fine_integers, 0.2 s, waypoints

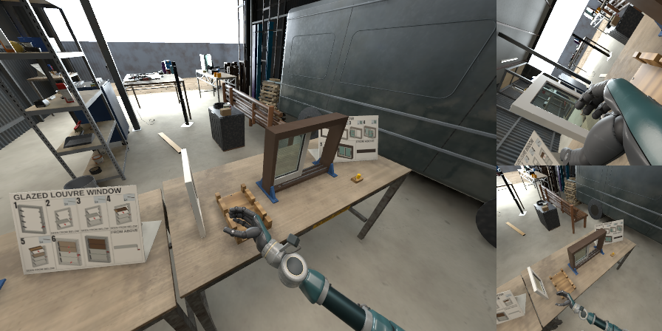R 478 -7 182, 27 95 16, 96 -27 -5, 58, tips 15 10 124, 21 83 125, 4 83 125, -13 84 122, -28 86 109. Base. Head -8 35. Camera 139 -16 630, 81 -11 -57, -14 -99 0
47761,-668,18213,-12858,-9217,-14597,5781,1491,1021,12440,2120,8294,12503,388,8310,12501,-1260,8353,12159,-2781,8569,10942,0,0,0,-1409,6101

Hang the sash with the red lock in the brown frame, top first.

52608,-1275,21114,-15600,-7549,-16337,5771,1514,1038,12431,2116,8308,12504,442,8313,12496,-1264,8378,12161,-2784,8580,10937,-49,41,-1,-1396,6107
